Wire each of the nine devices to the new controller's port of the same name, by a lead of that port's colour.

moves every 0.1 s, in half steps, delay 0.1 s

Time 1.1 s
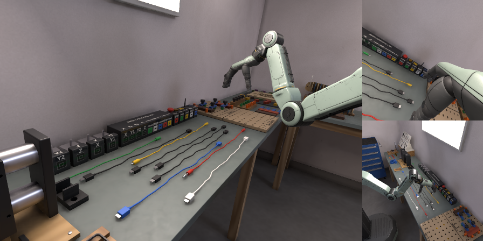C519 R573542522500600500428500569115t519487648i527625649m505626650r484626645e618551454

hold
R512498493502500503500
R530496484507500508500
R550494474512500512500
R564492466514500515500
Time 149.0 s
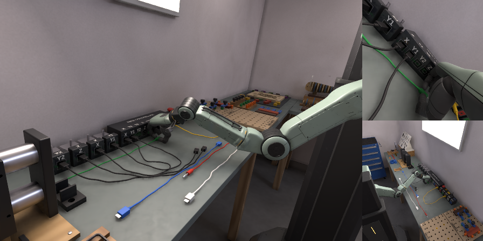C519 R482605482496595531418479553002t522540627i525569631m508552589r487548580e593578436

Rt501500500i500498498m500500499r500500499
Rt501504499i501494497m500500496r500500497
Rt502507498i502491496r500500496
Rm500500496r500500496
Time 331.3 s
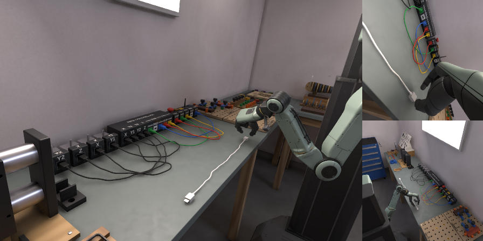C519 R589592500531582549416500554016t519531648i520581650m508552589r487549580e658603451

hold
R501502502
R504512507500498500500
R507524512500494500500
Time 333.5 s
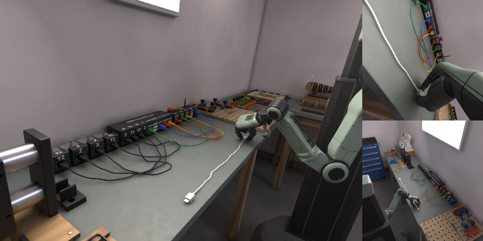C519 R589600502529582550414499552005t520540649i521576651m508552589r487549580e666605451

Rt501516495i503482494m500500496r500500496
Rt502521493i504477492
Rt502519493m500500496r500500497
Rt502519493i504477492m500500496r500500497
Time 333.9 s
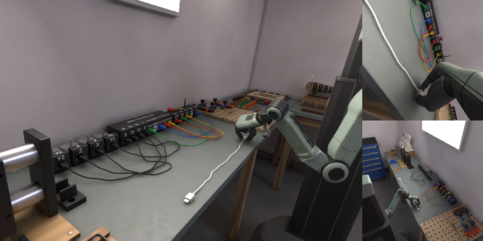C519 R590600502529582550414499552002t519542648i521575650m508552586r487549576e666605451

Rm500500496r500500497
Rm500500496r500501497
R502500499m500500496r500501497
R501478502
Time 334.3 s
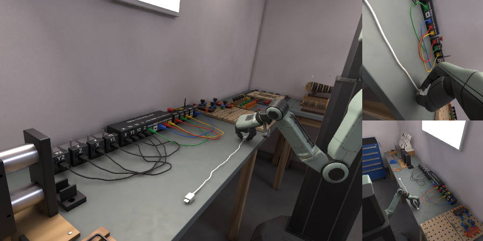C519 R590600502529582550414499552002t519543648i521575650m508553581r487549572e666605451

R499454505500496500500m500500497r500501497
R486450516498486501500t502513496i502484495m500501497r500501497
R474458530500474500500t501508498i501489497
R462470544500462500500t502509498i502488497r500501499
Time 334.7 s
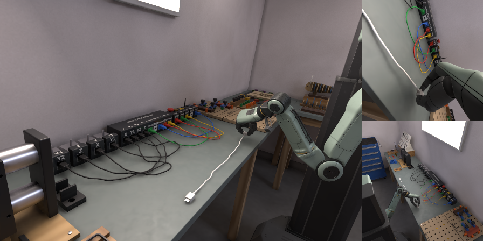C519 R588593504527582551412500547002t519542648i521574650m508553577r487551569e661604452

R453482554500454500500t502512497i502486496
R449490559500450500500t502515496i503484495
R448494560500448500500t502517494i503482494
R448496560500450500500t502519493i503480493
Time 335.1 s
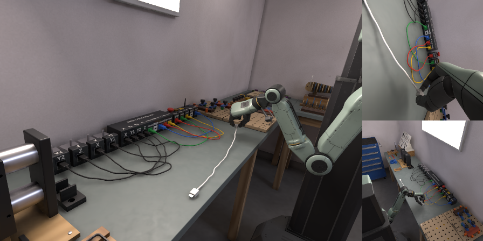C519 R578588515510582557401501516003t520541649i521574651m508554576r487551568e655602459

R449498562499450503500t502521493i503478492
R447500563499448503500
R447502563499448503500
R448502564499450503500
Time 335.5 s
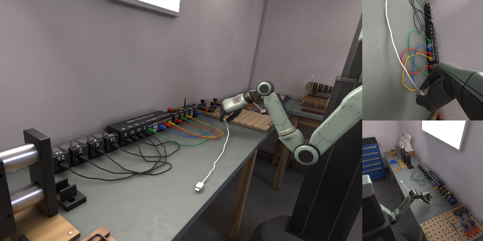C519 R565587529488582556403501477003t520542648i521574651m508554576r487551568e649598472

R450502563498450501500
R453504561500450500500
R456506559500450500500
R461506552498452501500
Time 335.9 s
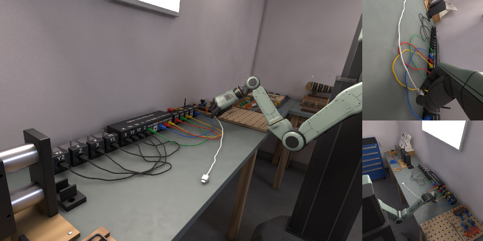C519 R553588543468582547418501442003t520542648i521574651m508554576r487551568e642590488

R465506547498456501500
R469508542500460500500
R473508537501464502500
R474508534501470502500
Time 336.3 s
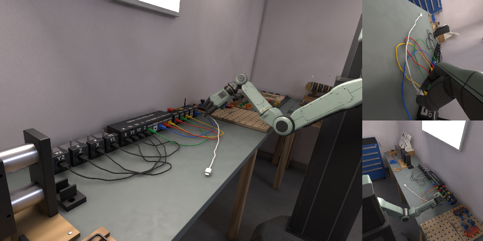C519 R545590553454582533443500418003t520542648i521574651m508554576r487551568e635577503

R471510529500484500500
R467514527500496500500
R467518522
R472514519
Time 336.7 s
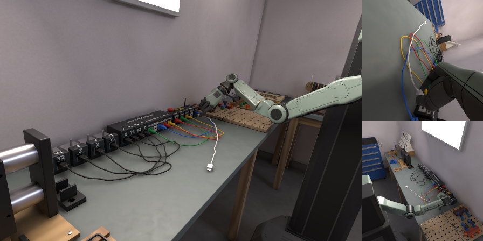C519 R538592560449582525455500411003t520542648i521574651m508554576r487551568e629566511

R486508511
R497502502
Rt502517494i503481493
Rt502511497i502488496
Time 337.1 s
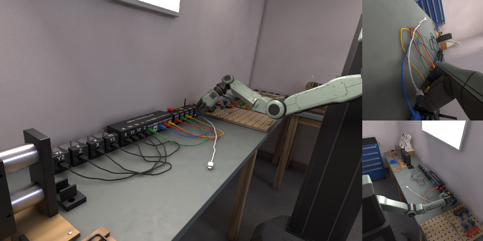C519 R534594562449582526455500411003t520542648i521574651m508554576r487551568e627562513

R498500501t502508498i502490497
R494498501
R489498502500502500500t501509497
R489498502i501490497
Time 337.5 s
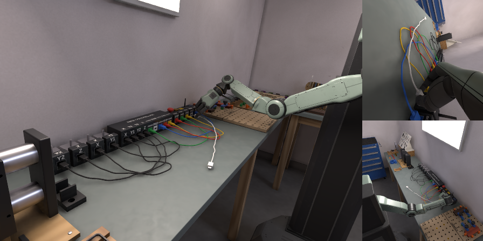C519 R533594563449582526455500411004t521541649i521574650m508554576r487551568e627562513

R489498502500502500500
R490498503
R493498504
R496498505
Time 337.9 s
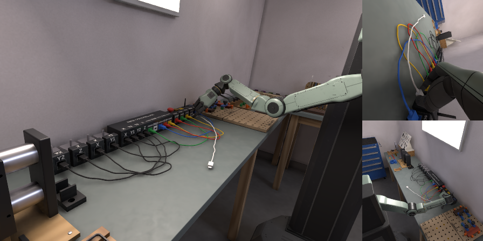C519 R531594563449582527453500412004t521541648i521574650m508554576r487551568e625560513

R500500504
R501500506
hold
R499500503t501511497i502489497
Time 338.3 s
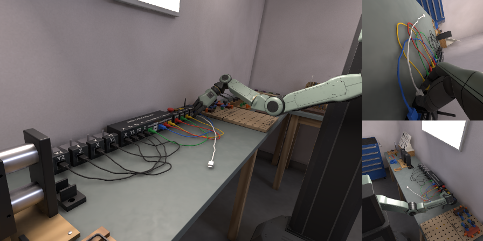C519 R530594564449582527453500411004t520541648i521574650m508554576r487551568e625558514

Rt501513496i502486496
R497502502t501515495i502484495
Rt501517494i503482494
Rt501519494i503480493
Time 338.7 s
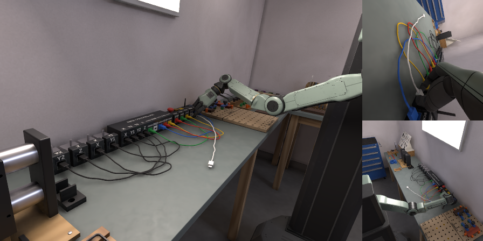C519 R530594564449582527454500411003t521541648i521574650m508554576r487551568e625558514

Rt502520493i504478492
Rt501520493
hold
Rt501521493i503477492
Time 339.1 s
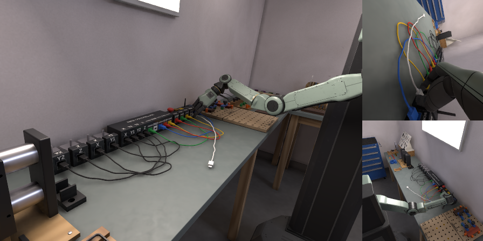C519 R530594565449582527453500411003t521542648i522574650m508554576r487551568e625558514

R495500503t503531487i505468486
R491500505t503533486i505466485
R488500507500498500500
R485502509
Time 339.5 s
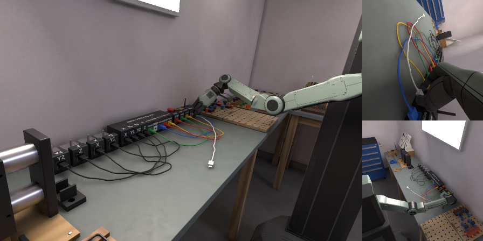C519 R530594565449582526454500411002t521542648i521573650m508554576r487551568e624557514

R483504510i505466484
R480506510501500502500
R480504510
R483504510
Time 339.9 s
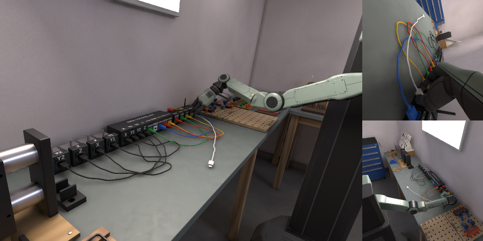C519 R529594565449582525455499411002t522542648i522573650m508554576r487551568e623554516

hold
hold
hold
R498502501503504501500
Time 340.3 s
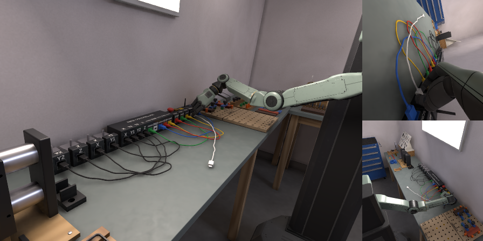C519 R528594565449582525455500411002t523543648i521573650m508554576r487551568e623553516

R504500495501508502500
R505498497
R505498497t502530487i506469486
Rt503531487i506467486
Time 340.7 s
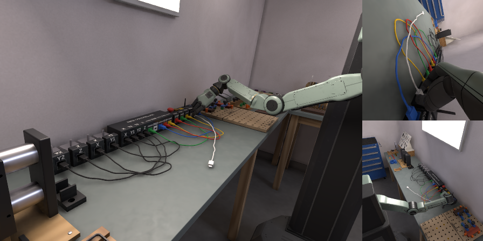C519 R528594565450582527452500412002t521542648i521573650m508554576r487551568e624557514

Rt503533486i506466485
Rt502525490i505474489
Rt501509497i501490497
R503496498t500499500i499500500
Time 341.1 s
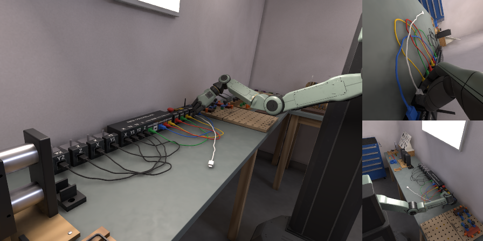C519 R528594565449582528452500412002t521542648i522574650m508554576r487551568e624557514

hold
R505490497t500499500i499500500
R511472491i499500499
R517456482499502498500t500498500i499502499
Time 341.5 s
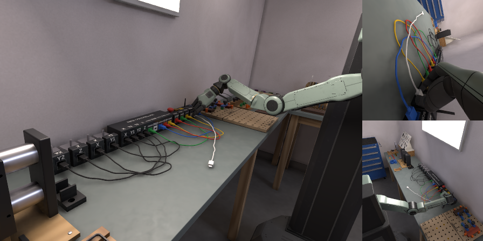C519 R529593565449582527452500412006t521540648i521576651m508554576r487551568e624558514

R527462460483516492500t499493500i499506499m500499503r500499503
R534478437466528486500t499492500i499505500m500500505r500497507
R540490424459534483500m500497507r500497508
R542496418455538480500t499497500m500499508r500499507
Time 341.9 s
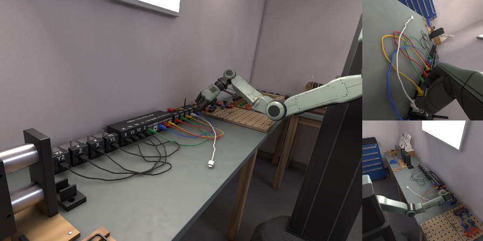C519 R535586556457587522442492419013t520534648i520580650m508553579r487550571e627565510

R543498417454538481500m500501505r500500505
R543500417454538481500m499502504
R545500416453540480500m499500503
R546500414453540480500m500500503r500500501
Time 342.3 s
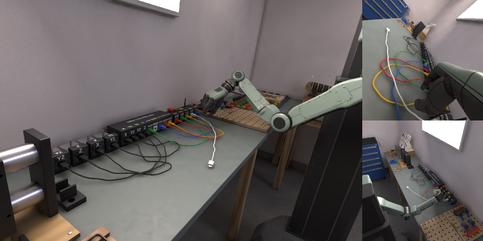C519 R545585537473596502419478445016t520531648i520581650m508553586r487548579e633577502

R549502414453540480500m500500502
R549502414453538480500
R548502417453538480500
R547504420453538480500
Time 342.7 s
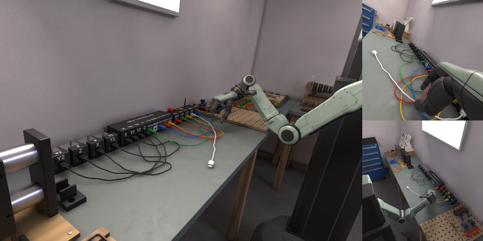C519 R556585517484595474404478480016t520531648i520581650m508552589r487548580e641587491

R547504420455538480500
R547504423458536481500
R539504434463530485500
R532502448469522488500
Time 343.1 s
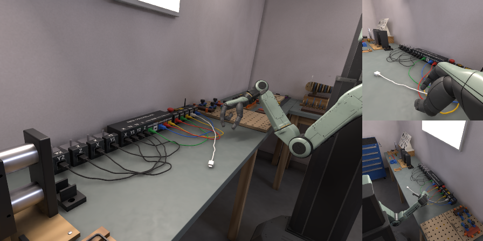C519 R567585498485584448402491515016t520531648i520581650m508552589r487548580e652596479

R519502470481514493500
R507502489
hold
hold
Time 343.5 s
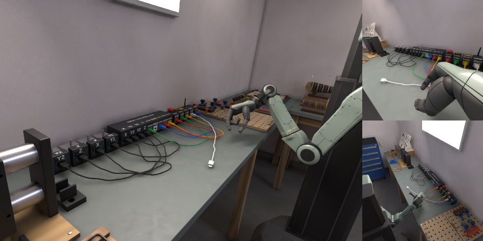C519 R571585490482577438404500527016t520531648i520581650m508552589r487548580e657600474

hold
B504500500
B514500499
B526500498
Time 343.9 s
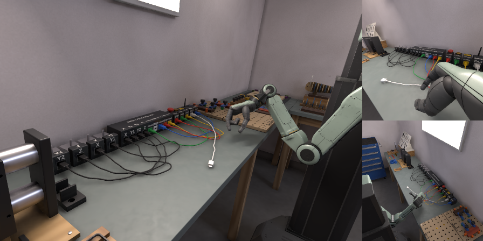C519 R571585490482577438404500527016t520531648i520581650m508552589r487548580e656600473

B537500497
B545500496
B551500496
B553500495
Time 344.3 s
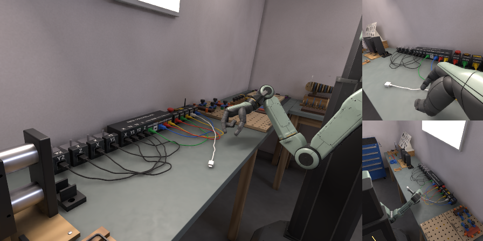C519 R563585478482577438404500528016t520531648i520581650m508552589r487548580e648600461

B553500495
B551500496
B545500497
B536500497
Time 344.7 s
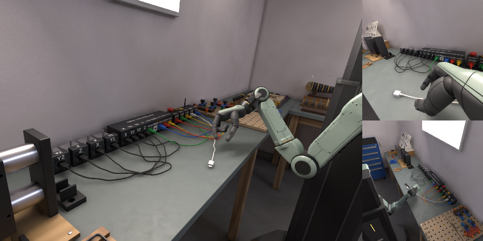C519 R550586460481577439404500529016t520531648i520581650m508552589r487548580e635600442

B525500498
R502498503 B513500499
hold
hold
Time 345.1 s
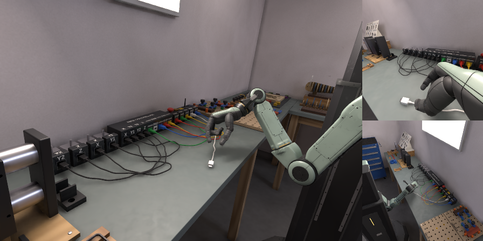C519 R543586451481577439404500530016t520531648i520581650m508552589r487548580e628600432

hold
hold
hold
hold
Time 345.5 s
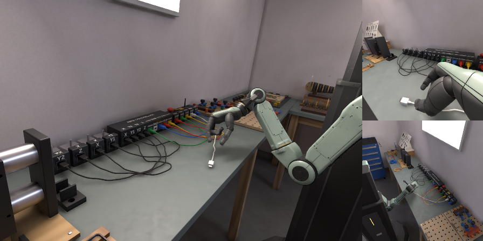C519 R543585452481577439404500530016t520531648i520581650m508552589r487548580e628600433

hold
R500514493500498500500
R500530488
R501534486500496500500
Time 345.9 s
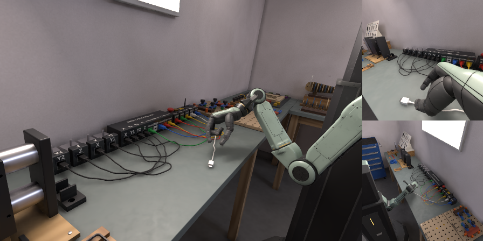C519 R543587451481577439404500529016t520531648i520581650m508552589r487548580e629600432

R500526488
R501516495
hold
R500500500
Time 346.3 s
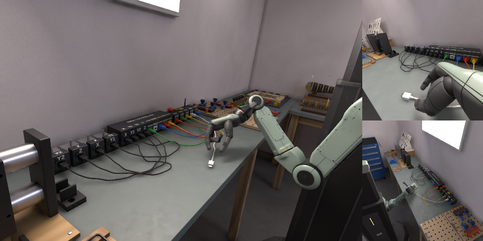C519 R543593449483577438404500527016t520531648i520581650m508552589r487548580e631601428

hold
R499500498
R494504483
R487510468500498500500
R485514456
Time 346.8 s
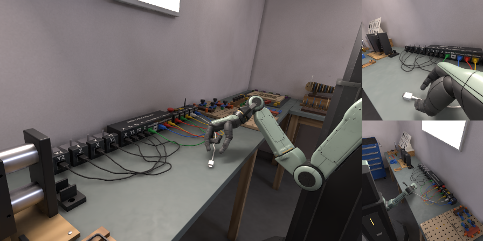C519 R542593446482577438404500527016t520531648i520581650m508552589r487548580e632602427

R483518452
R486518462
R493520476
R498524489
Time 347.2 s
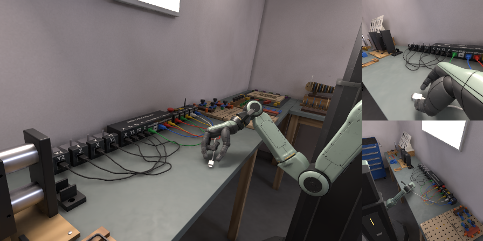C519 R539597437483577438404500526016t520531648i520581650m508552589r487548580e633603422

R499522498
R500514500
hold
hold
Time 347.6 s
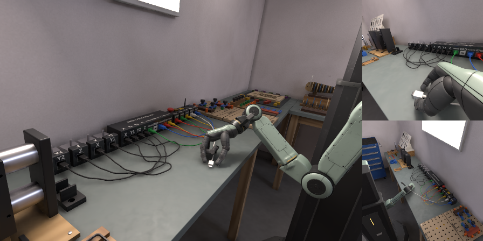C519 R539600437483577438404500526016t521531648i520581650m508552589r487548580e635604420

Rt499502500i501496500
Rt499503500i501495500
Ri500495500
Rt498504500i500495500
Ri500495500
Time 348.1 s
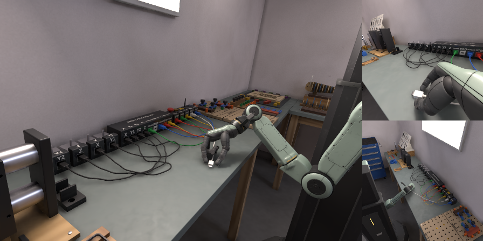C519 R539600437483577438404500526013t521533648i521577650m508552589r487548580e635604420

Rt498504500i500494500
Rt498505500i501494500
Rt498505500i501494500
Rt498501499i500498499
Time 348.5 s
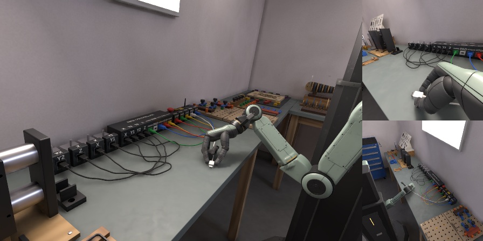C519 R539600437483577438404500526008t522535649i521571651m508552589r487548580e635604420

Rt498509497i501491496m500500499r500500499
Rt500517495i503483494m500500496r500500496
Rt500524493i504479492
Rm500500496r500500496
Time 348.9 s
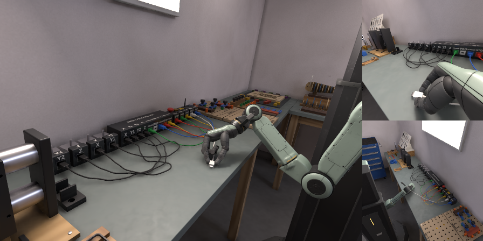C519 R539601437483577438404500526006t522535649i522568650m508553588r487549578e635604420

Rm500500496r500500497
Rt500522493m500500496r500500497
Rm500500496r500501497
hold
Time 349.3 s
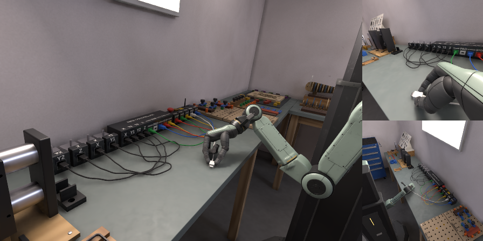C519 R539601437483577438404500526005t522536649i523568650m508553582r487549573e635604420

R499490498m500500496r500501497
R498466501
R495452508500506500500t502519494i502483493m500501497r500501497
R489454516500518500500t502513497i500489497
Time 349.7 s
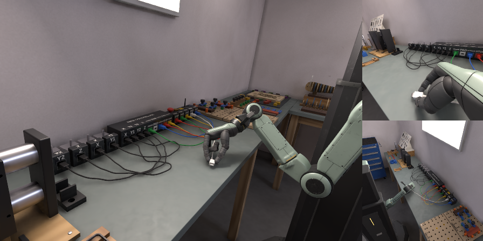C519 R539597436483577438404500526005t520537649i523568650m508553577r487550570e634603422

R481466526500530500500t502510497i500491497r500501498
R472478535500540500500t503511497i501490496r500501499
R467486541500546500500t502511497i502489496
R467492541501550502500t502513497i502487496
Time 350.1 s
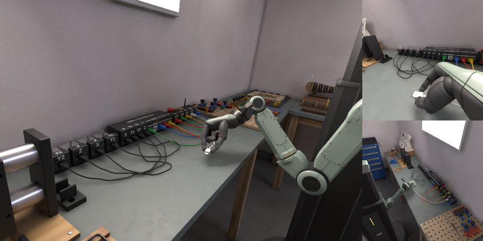C519 R534590443471577443411500546006t521537648i522570650m508554576r487551567e631603423

R466494540501550502500t501515496i502485495
R465496538500550500500t502517495i503483494
R464496541500550500500t502519494i503481493
R464498541501550502500t502521493i504479492
